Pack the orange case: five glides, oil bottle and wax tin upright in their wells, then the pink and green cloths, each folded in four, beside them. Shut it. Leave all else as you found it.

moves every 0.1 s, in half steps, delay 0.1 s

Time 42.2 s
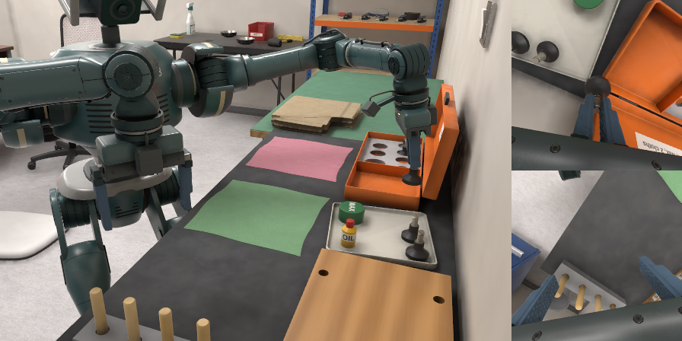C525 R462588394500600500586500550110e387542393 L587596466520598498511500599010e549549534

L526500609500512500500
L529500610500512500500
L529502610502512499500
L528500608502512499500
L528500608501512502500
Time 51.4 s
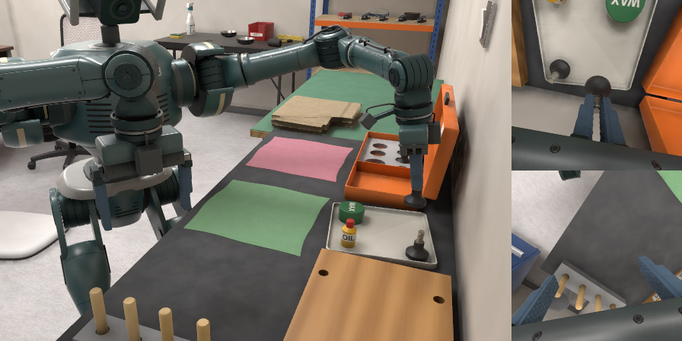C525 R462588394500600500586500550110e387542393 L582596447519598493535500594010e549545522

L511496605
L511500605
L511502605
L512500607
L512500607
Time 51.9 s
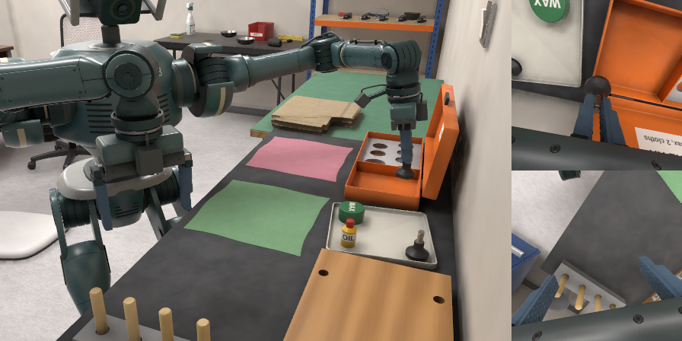C525 R462588394500600500586500550110e387542393 L585596473519598493535500594010e548552543

L511500605
L511500605
L510500608
L510500608
L511500605e469558539
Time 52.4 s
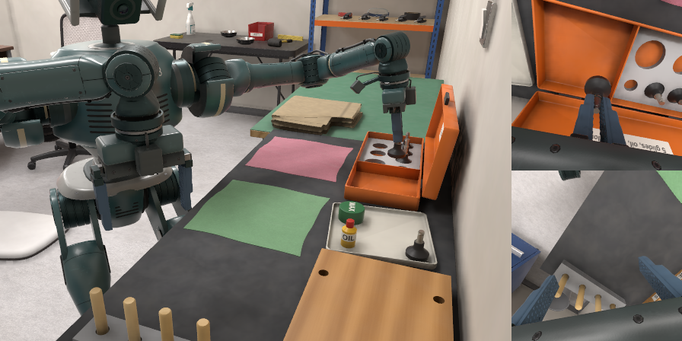C525 R462588394500600500586500550110e387542393 L588596501518598493535500594010e541568563

L511500605e470548534
L511502605e465532538
L511502605e462512542
L511500605e460502543
L511500605e460492543
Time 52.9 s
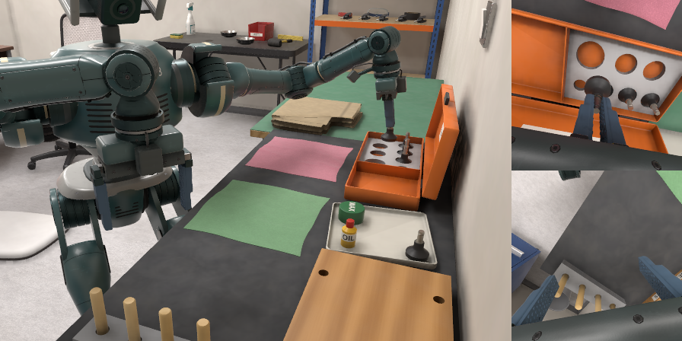C525 R462588394500600500586500550110e387542393 L591596529518598493535500594010e532579574

L511504605e457482544
L510512597e458474542
L507538572e461484534
L504562542
L504562518
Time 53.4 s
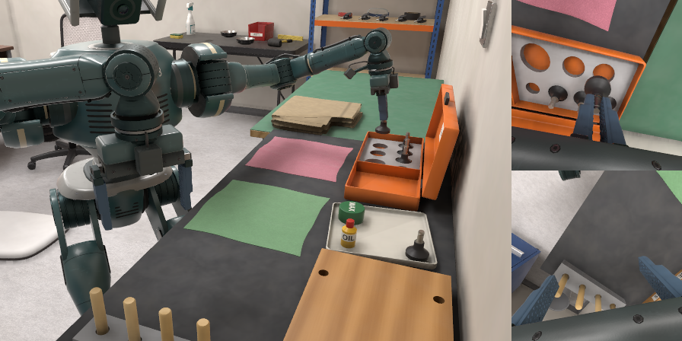C525 R462588394500600500586500550110e387542393 L594601553519598493535500594010e521575585

L501546506
L500522500
hold
L499500498
hold
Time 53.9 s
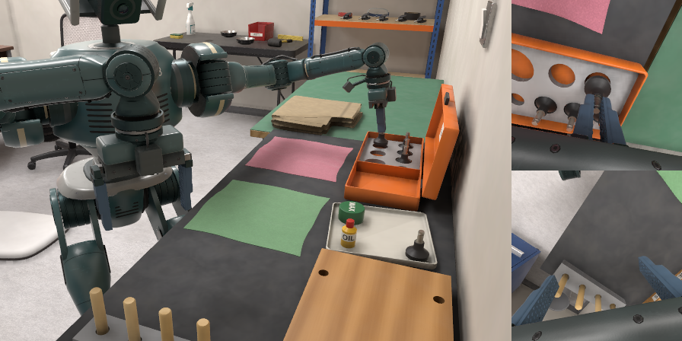C525 R462588394500600500586500550110e387542393 L594610555519598493535500594010e518576587

hold
L500506500
L500512500
L500514500
L500514500
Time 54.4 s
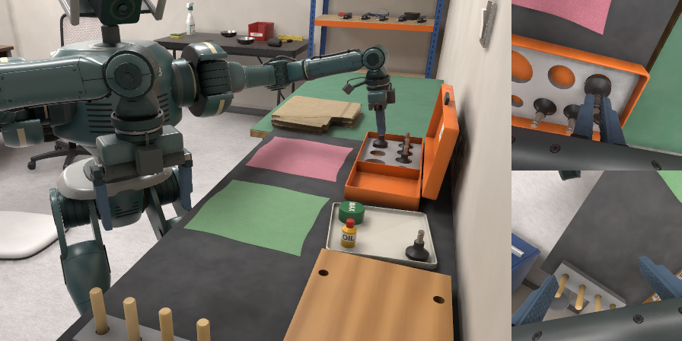C525 R462588394500600500586500550110e387542393 L594611555519598493535500594010e518576587

L500516500
L500516500
L500510500
hold
hold
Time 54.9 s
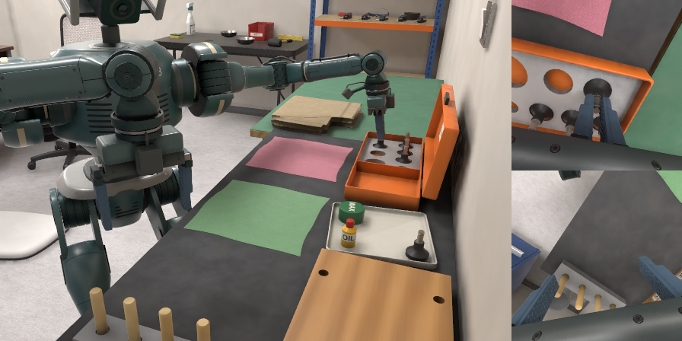C525 R462588394500600500586500550110e387542393 L594614555519598493535500594010e517577588

L500502500500500500518
hold
hold
hold
hold
hold
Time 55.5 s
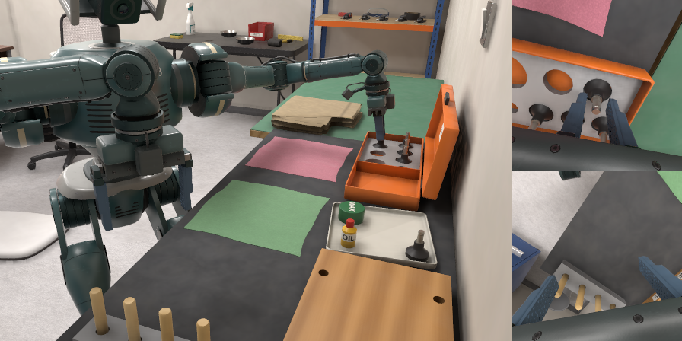C525 R462588394500600500586500550110e387542393 L594615555519598493535500594028e517577588

L500488500
L499466498
L498454477500500500506
L495456443e526492484
L491470414e535496475
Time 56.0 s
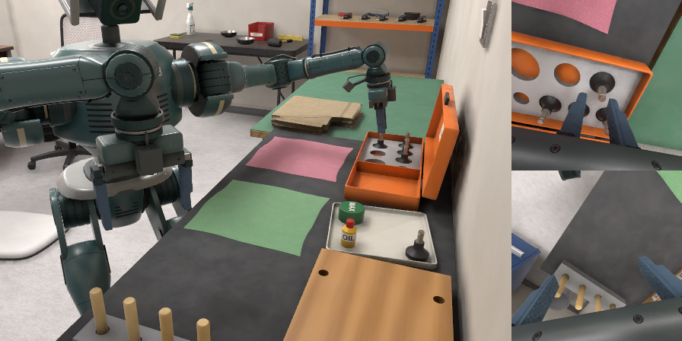C525 R462588394500600500586500550110e387542393 L594607549519598493535500594034e520575586

L488488398
L487498391
L486502390
L488500389
L488500389
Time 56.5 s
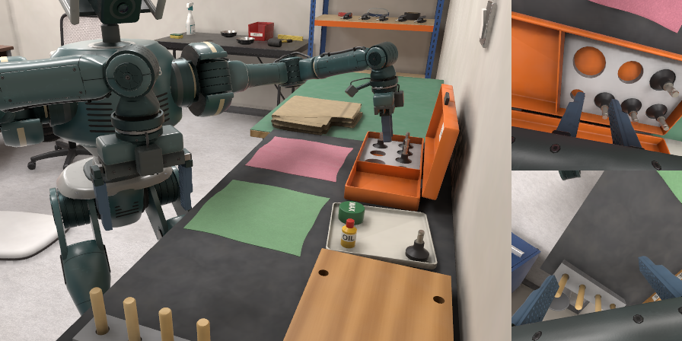C525 R462588394500600500586500550110e387542393 L590605523519598493535500594034e528572579

L486502390
L486500390
L487500391
L489500391
L489502391
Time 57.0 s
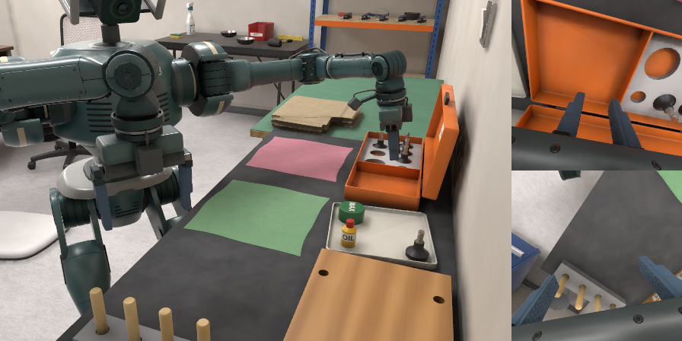C525 R462588394500600500586500550110e387542393 L586605494519598494535500594034e541566564

L486500390
L486500390
L488500389
L488500389e520476405
L487500391
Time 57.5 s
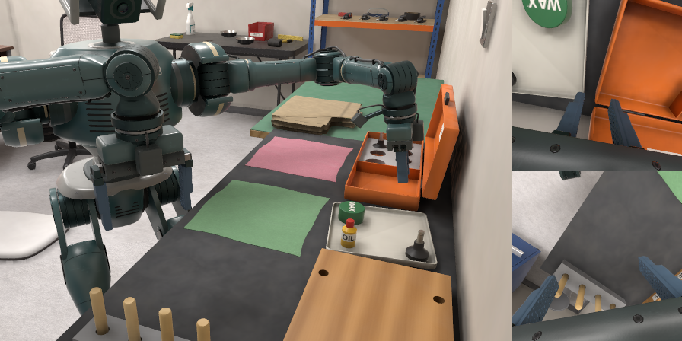C525 R462588394500600500586500550110e387542393 L583606464518598494535500594034e550561541

L489498391
L486500390
L486502390
L487500391
L489500406
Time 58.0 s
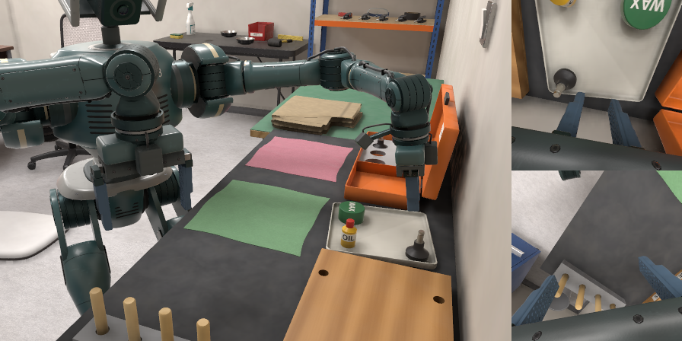C525 R462588394500600500586500550110e387542393 L579606434518598494535499594034e551556513

L492500431
L495500460
L499500483
hold
hold
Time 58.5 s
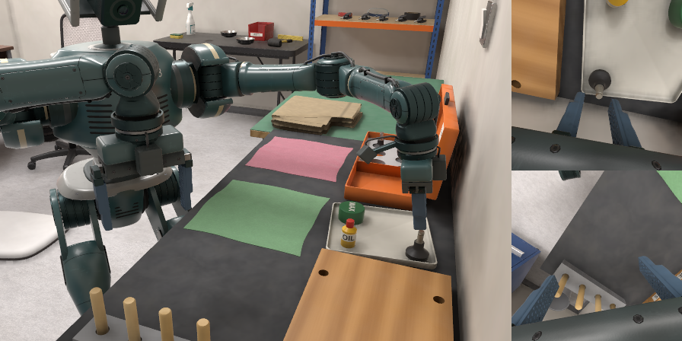C525 R462588394500600500586500550110e387542393 L577606421519598493535500594034e546556497

hold
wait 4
L505510502500500500490
L508520503
L508528503
L504530503e503504501
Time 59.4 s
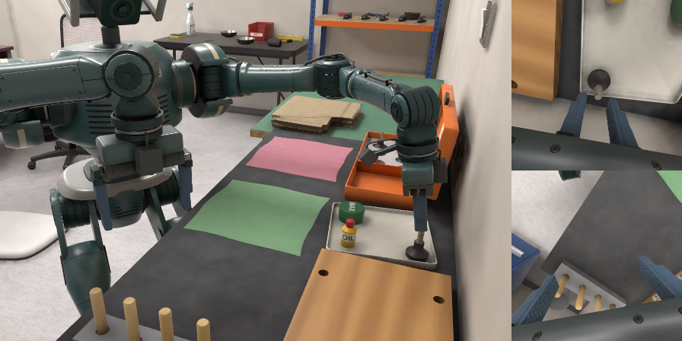C525 R462588394500600500586500550110e387542393 L578608421519598493535500594024e547557497

L501528502
L500524500
hold
L499504498
hold
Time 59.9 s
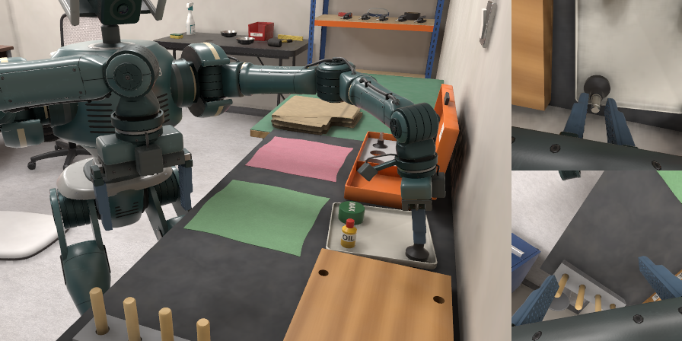C525 R462588394500600500586500550110e387542393 L579614422519598493535500594024e547559497

L500500500500500500484
hold
hold
hold
hold
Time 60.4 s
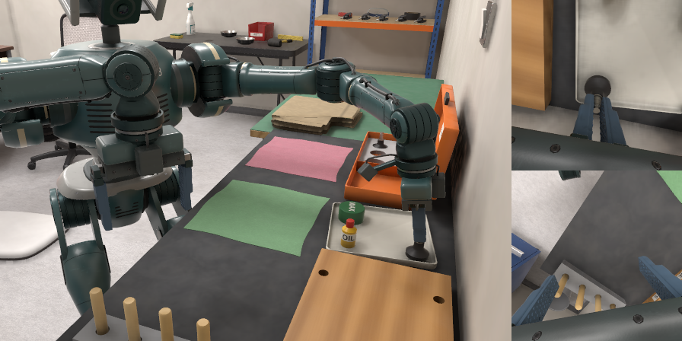C525 R462588394500600500586500550110e387542393 L579614422519598493535500594010e547559497

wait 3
L500480500
L500456500
L499428507
L501416522
L506432555
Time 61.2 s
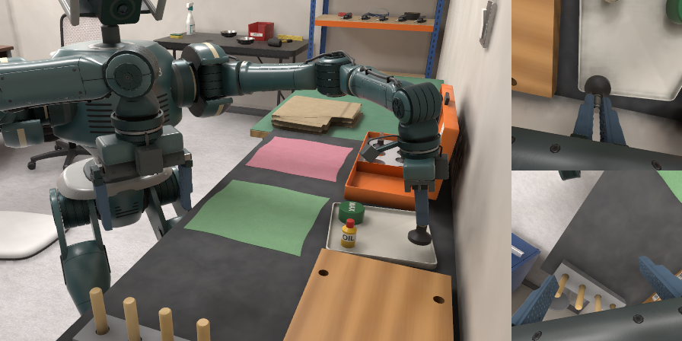C525 R462588394500600500586500550110e387542393 L579603423519598493535500594010e547556498

L507460585
L509484604e520498599
L510496606e512506607
L508502607e506512603
L508500607e498514600
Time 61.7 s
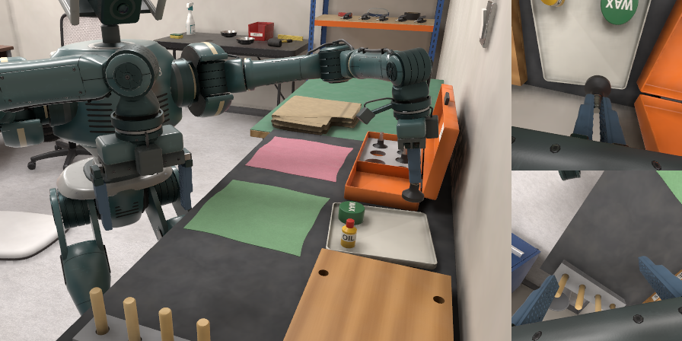C525 R462588394500600500586500550110e387542393 L581596447519598493535500594010e551554519

L508500607
L510500606
L510500606
L510500606
L508500607
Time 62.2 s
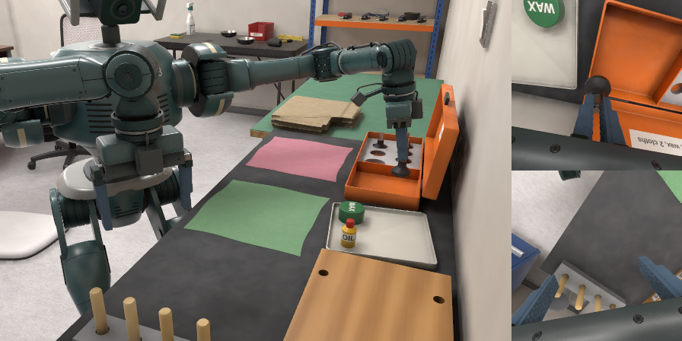C525 R462588394500600500586500550110e387542393 L583596475519598493535500594010e549559545

L508500607
L508500607
L509500604
L507500605
L508500607e458534553
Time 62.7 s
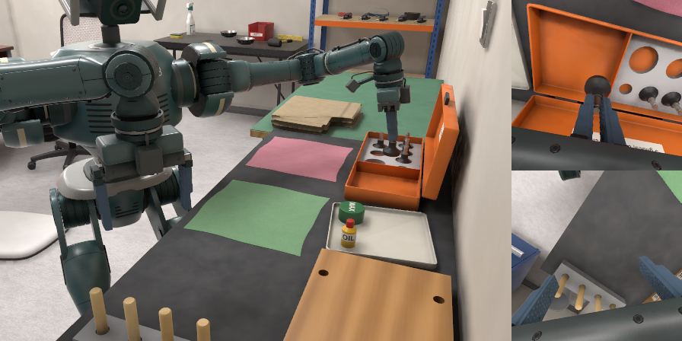C525 R462588394500600500586500550110e387542393 L586596504519598493535500594010e539567566

L508500607
L509502604
L509506604e453508546
L507514600e452496544
L505538573e456496538
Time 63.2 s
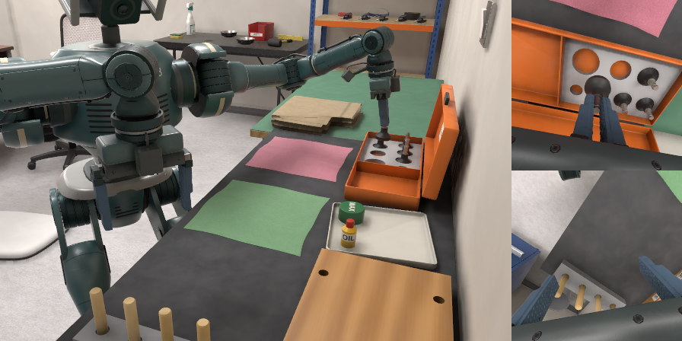C525 R462588394500600500586500550110e387542393 L588597532519598493535500594010e528574579

L504562542
L502562519
L500544504
L499522498
L500508500
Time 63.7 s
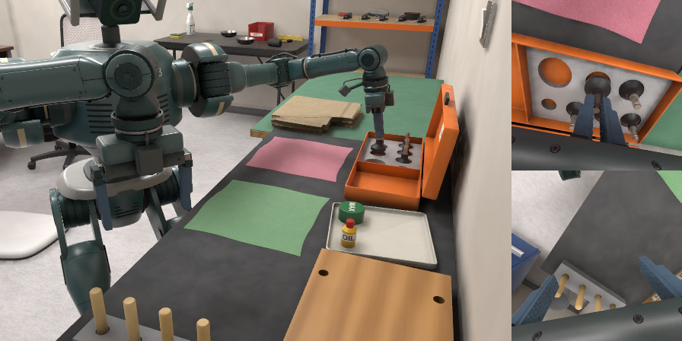C525 R462588394500600500586500550110e387542393 L589610541519598493535500594010e519574586

hold
hold
L502504499
L504510498
L502512499
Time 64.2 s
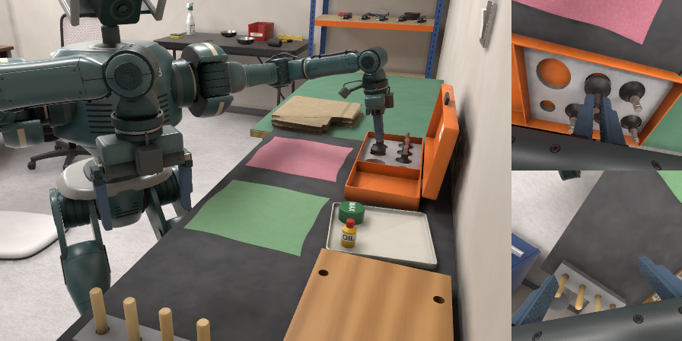C525 R462588394500600500586500550110e387542393 L589610541519598493535500594010e519574586

L500514500
L500516500
L500516500
L500510500
L500504500
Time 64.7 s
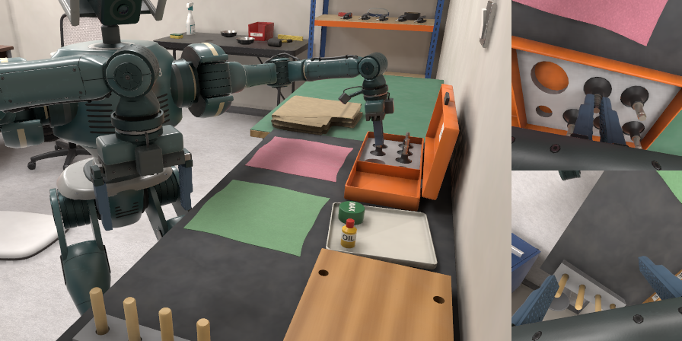C525 R462588394500600500586500550110e387542393 L589614541519598493535500594010e519574587

hold
hold
L500502500500500500518
hold
hold
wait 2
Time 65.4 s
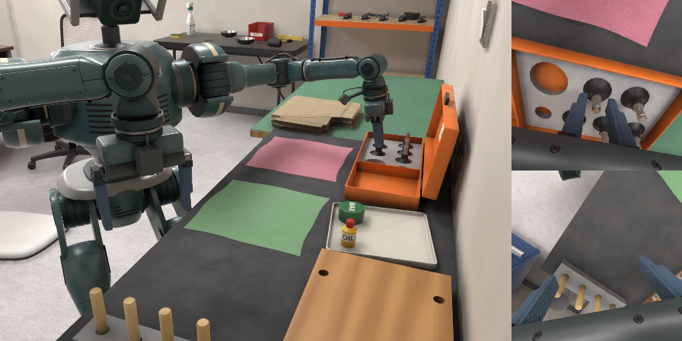C525 R462588394500600500586500550110e387542393 L589615541519598493535500594028e519574587

hold
L500488500
L500468500
L493456481500500500510e515502489
L482456451
L472468425
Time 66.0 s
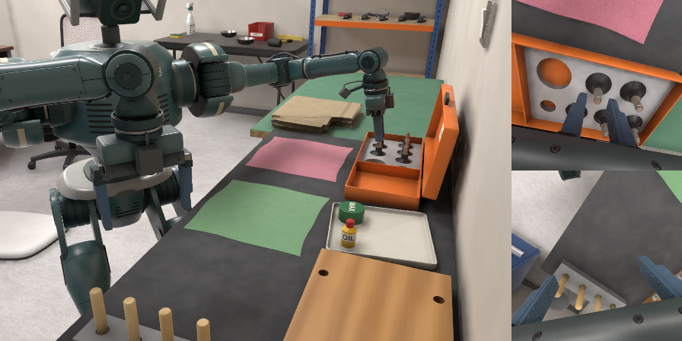C525 R462588394500600500586500550110e387542393 L589609539519598493535500594030e520574586

L466486408
L463498401
L462502399
L462502399
L463502401
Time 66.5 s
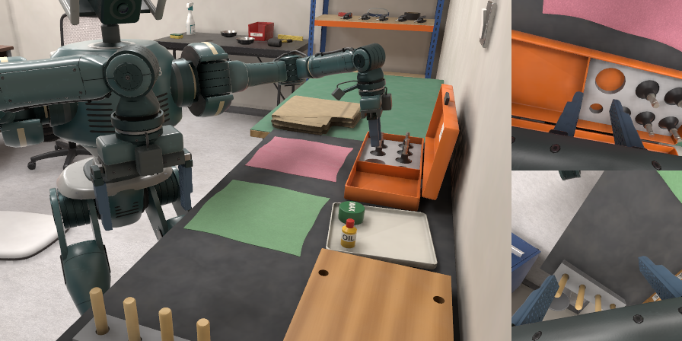C525 R462588394500600500586500550110e387542393 L580605515519598494535500594038e529570579

L463500401
L462500399
L464500398
L464500400
L463500401
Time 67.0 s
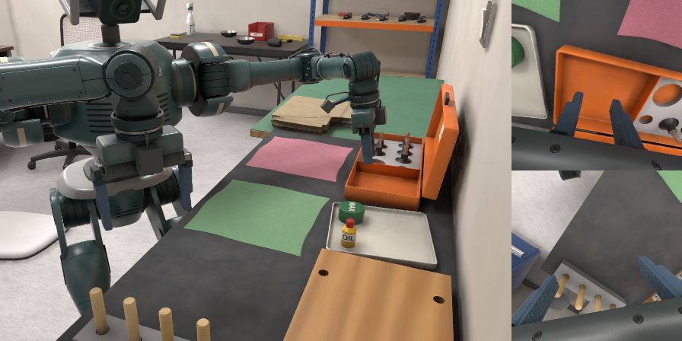C525 R462588394500600500586500550110e387542393 L569605488519598494535499594038e541565563

L463500401
L462500399e530478409
L462500399
L463500401
L463502401
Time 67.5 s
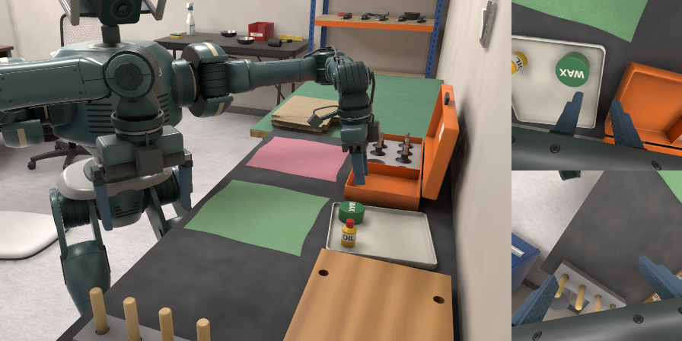C525 R462588394500600500586500550110e387542393 L559605461519598494535499594038e550560539

L463500401
L463500402
L467500416
L476500438e491488438
L487500462
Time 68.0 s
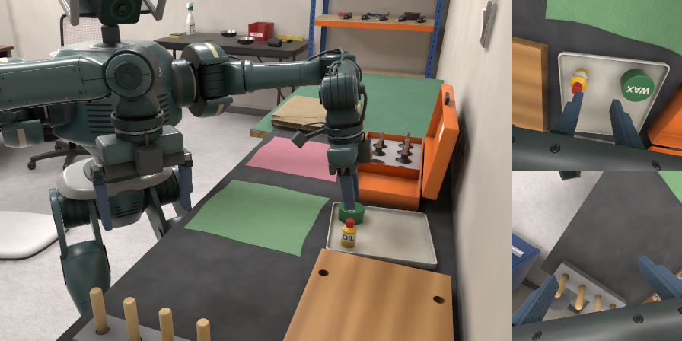C525 R462588394500600500586500550110e387542393 L549606436519598494535499594038e551557513

L495500485
hold
hold
hold
L504514498500500500490
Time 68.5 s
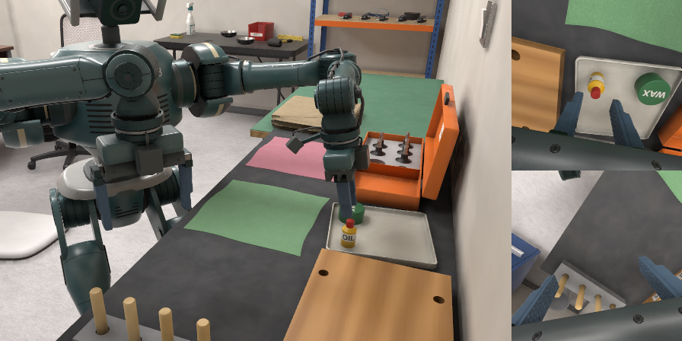C525 R462588394500600500586500550110e387542393 L547606431519598493535500594038e550556508

L506530495
L506536495
L502532499
L500520500
hold
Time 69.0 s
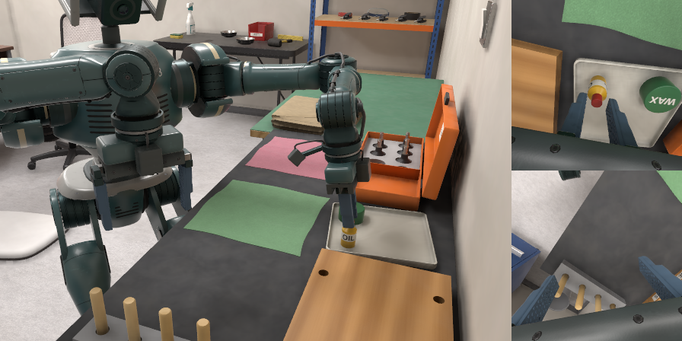C525 R462588394500600500586500550110e387542393 L548612430519598493535500594028e550559508

hold
L500500500500500500483
hold
L500502500
hold
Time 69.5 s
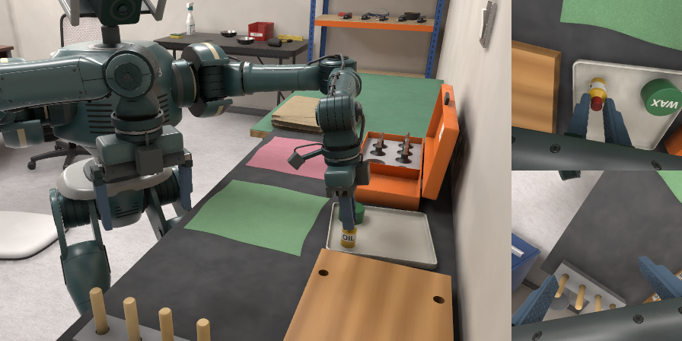C525 R462588394500600500586500550110e387542393 L548613430519598493535500594015e550559508

hold
L500502500500500500496
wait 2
L500480500
L501456502
L504426509
L512412521
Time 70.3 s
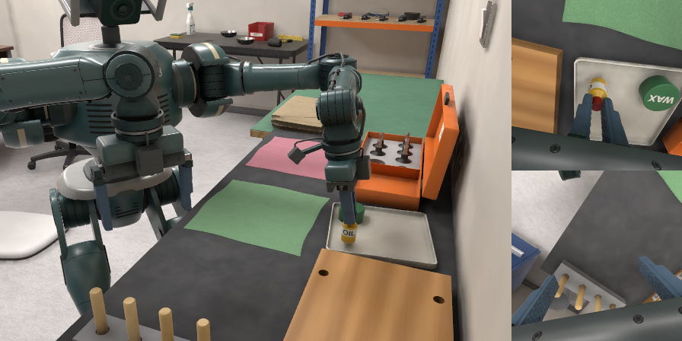C525 R462588394500600500586500550110e387542393 L548607430519598493535500594014e550556508

L529432548e504476547
L544462576e507488576
L554486592
L555496594
L554500592
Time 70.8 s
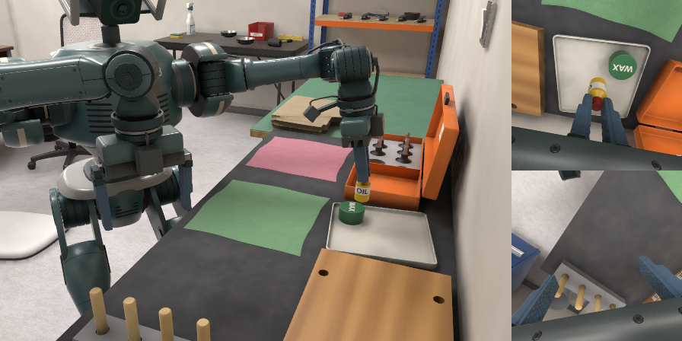C525 R462588394500600500586500550110e387542393 L557594445519598493535500594014e551554522

L555500594
L555500594
L556502593
L556500593
L555500594
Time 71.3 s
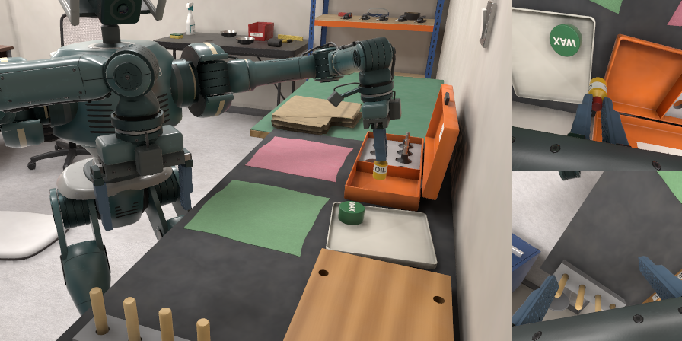C525 R462588394500600500586500550110e387542393 L572594470519598493535500594014e549560545

L555500594
L555500594
L555500594
L554500592
L554504592500500500500
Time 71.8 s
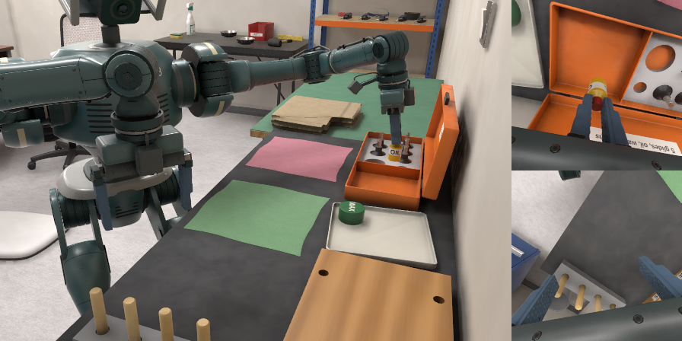C525 R462588394500600500586500550110e387542393 L587594495519598493535500594014e542565561

L552512588
L539540566e481516525
L522564538e482518519
L509562515
L502544504
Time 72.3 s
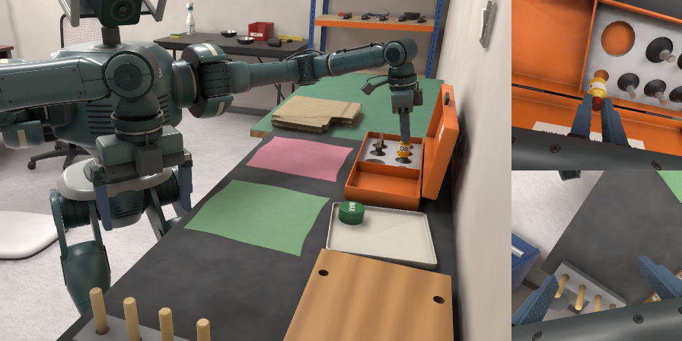C525 R462588394500600500586500550110e387542393 L598602515518598493535500594014e537568569

L498526501
hold
hold
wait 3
L499498498
hold
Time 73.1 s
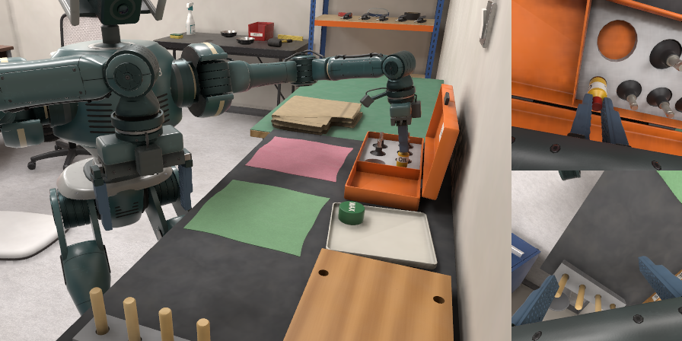C525 R462588394500600500586500550110e387542393 L598609515519598493535500594014e536569571

hold
hold
L504506500
L506510499
L504512500
L503514501
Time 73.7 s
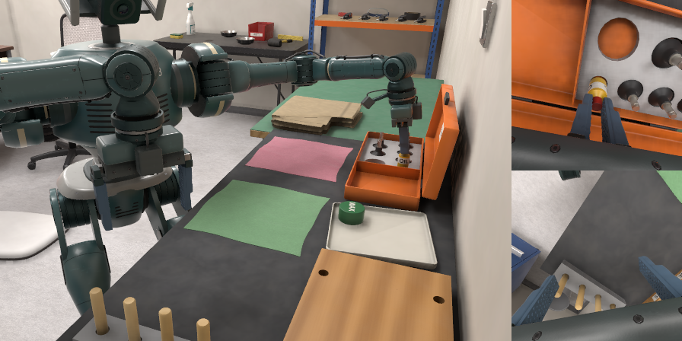C525 R462588394500600500586500550110e387542393 L599610515519598493535500594014e536569570

L501516502
L500518500
hold
hold
L500502500
